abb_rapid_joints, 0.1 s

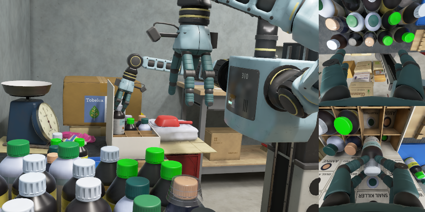R joints 112 97 -106 96 89 -80 -93, 432 -542 947, 28 2 -96, -4 100 1, 10, tips 19 -12 130, 19 13 130, -19 16 130, -19 -15 131. L joints 144 66 -111 111 -59 110 -44, 372 288 1137, 0 0 -100, 0 -100 0, 112, tips 19 66 131, 19 -66 131, -19 -66 131, -19 66 131. Torso joints 650. Base. Camera 570 913 1226, -21 -96 -18, -98 21 6
T_ROB_R: MoveAbsJ [112.2,97.4,-106.1,96.0,89.2,-79.5,-93.2], vmax, fine, tool0;
T_ROB_R: g_MoveTo 9.5;
T_ROB_R: Set_thumb [18.9,-12.3,129.8];
T_ROB_R: Set_index [18.6,13.4,130.2];
T_ROB_R: Set_middle [-18.6,15.7,130.4];
T_ROB_R: Set_ring [-18.6,-14.6,130.5];
T_ROB_L: MoveAbsJ [144.2,66.0,-110.8,111.0,-59.3,109.6,-43.6], vmax, fine, tool0;
T_ROB_L: g_MoveTo 111.7;
T_ROB_L: Set_thumb [18.6,66.1,131.0];
T_ROB_L: Set_index [18.6,-66.1,131.0];
T_ROB_L: Set_middle [-18.6,-66.1,131.0];
T_ROB_L: Set_ring [-18.6,66.1,131.0];
Set_torso [650.0];
Set_base [0.0,0.0,0.0];

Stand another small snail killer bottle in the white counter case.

T_ROB_R: MoveAbsJ [108.3,97.8,-109.7,96.3,88.8,-72.1,-93.3], vmax, fine, tool0;
T_ROB_R: g_MoveTo 0.0;
T_ROB_R: Set_thumb [19.0,-4.5,126.9];
T_ROB_R: Set_index [19.6,-0.4,124.2];
T_ROB_R: Set_middle [-17.6,1.8,124.5];
T_ROB_R: Set_ring [-17.6,0.3,124.5];
T_ROB_L: MoveAbsJ [144.2,66.0,-110.8,111.0,-59.3,109.6,-43.7], vmax, fine, tool0;
